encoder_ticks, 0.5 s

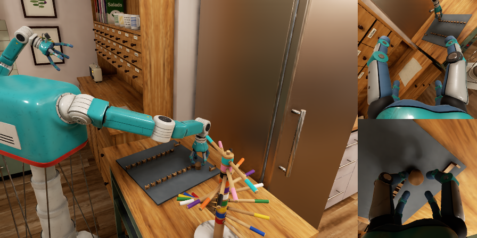R joints 36 66 -42 51 -99 75 -63, 446 -630 883, 1 1 -100, -64 -77 -2, 52, tips 0 -33 123, 32 0 123, 0 33 123, -33 0 123. L joints 70 68 -12 128 -77 76 -56, 360 146 1377, 43 -72 -55, -80 -59 14, 126, tips 0 73 123, 73 0 123, 0 -73 123, -73 0 123. Torso joints 545. Base. Camera -629 -966 1628, 84 36 -41, 40 -91 2
2460,2800,1576,2630,924,2900,1327,52,0,-33,123,32,0,123,0,33,123,-33,0,123,2850,2817,1909,3507,1173,2910,1415,126,0,73,123,73,0,123,0,-73,123,-73,0,123,545,0,0,2048

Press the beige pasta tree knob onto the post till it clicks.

2463,2752,1563,2557,916,2863,1293,53,0,-33,123,33,0,124,0,33,123,-33,0,124,2850,2817,1909,3507,1173,2910,1415,126,0,73,123,73,0,123,0,-73,123,-73,0,123,545,0,0,2048
